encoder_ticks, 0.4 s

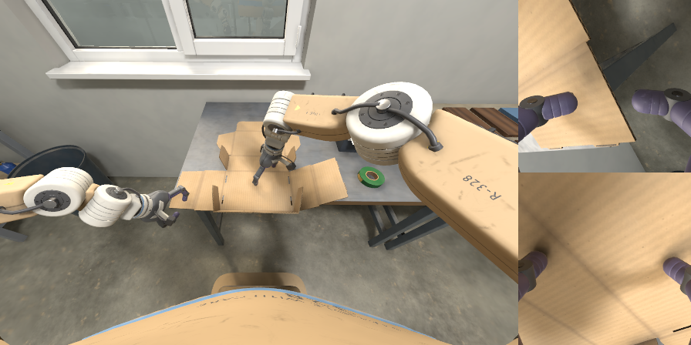R joints 94 -15 -127 44 -53 25 19, 500 -23 18, 11 13 -99, -78 63 0, 94, tips 0 -55 146, 0 56 145. L joints 70 63 -97 126 -42 -35 103, 369 261 3, 43 -26 -87, -74 45 -50, 39, tips 0 28 130, 0 -28 130. Torso joints 435. Base. Head 0 52. Camera 100 2 537, 62 0 -79, 0 -100 0
3119,1881,599,2552,1450,2327,2261,94,0,-55,146,0,56,145,2849,2765,945,3485,1571,1653,3224,39,0,28,130,0,-28,130,435,0,0,2048,2047,2639

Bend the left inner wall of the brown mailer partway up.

3105,1875,592,2545,1455,2318,2264,92,0,-54,146,0,54,147,2852,2722,961,3401,1572,1694,3201,39,0,28,130,0,-28,131,434,0,0,2048,2047,2637
